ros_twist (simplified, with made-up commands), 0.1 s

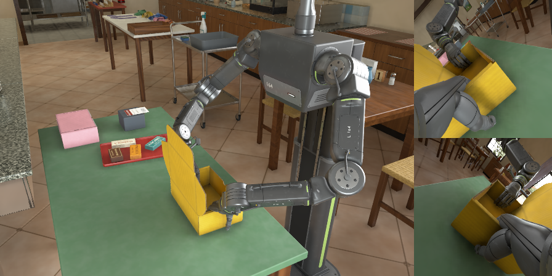R 412 -120 17, 1 2 -100, 4 100 2, 6, tips 13 32 103, 18 50 105, 4 51 105, -10 52 102, -24 52 91. L 422 119 15, 0 -2 -100, 4 100 -2, 35, tips 13 -15 104, 18 -63 106, 3 -63 105, -11 -63 102, -23 -65 91. Base. Camera 902 884 796, -43 -78 -46, -88 48 0

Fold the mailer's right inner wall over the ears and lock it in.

right_twist: {linear: {x: 0.000, y: 0.000, z: 0.000}, angular: {x: 0.00, y: 0.00, z: 0.00}}
right_gripper: {position: 0.000}
right_thumb: {thumb_x: 0.000, thumb_y: 0.000, thumb_z: 0.000}
right_index: {index_x: 0.002, index_y: -0.021, index_z: -0.005}
right_middle: {middle_x: 0.000, middle_y: 0.000, middle_z: 0.000}
right_ring: {ring_x: 0.000, ring_y: 0.000, ring_z: 0.000}
right_little: {little_x: 0.000, little_y: 0.000, little_z: 0.000}
left_twist: {linear: {x: -0.009, y: 0.011, z: 0.002}, angular: {x: 0.00, y: 0.00, z: 0.00}}
left_gripper: {position: 0.036}
left_thumb: {thumb_x: 0.000, thumb_y: 0.000, thumb_z: 0.000}
left_index: {index_x: 0.000, index_y: 0.000, index_z: 0.000}
left_middle: {middle_x: 0.000, middle_y: 0.000, middle_z: 0.000}
left_ring: {ring_x: 0.000, ring_y: 0.000, ring_z: 0.000}
left_little: {little_x: 0.000, little_y: 0.000, little_z: 0.000}
cmd_vel: {linear: {x: 0.000, y: 0.000}, angular: {z: 0.00}}
